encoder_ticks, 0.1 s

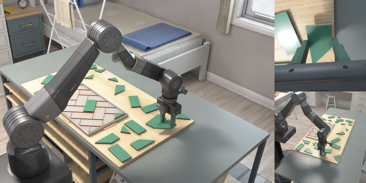R joints 10 57 65 0 58 -8, 654 -171 58, 0 0 -100, -3 -100 0, 49. Torso joints 457. Base. Camera -306 -950 970, 60 61 -52, 73 -68 3
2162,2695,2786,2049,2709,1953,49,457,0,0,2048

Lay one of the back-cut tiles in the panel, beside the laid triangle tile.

2144,2670,2811,2049,2709,1866,45,457,0,0,2048
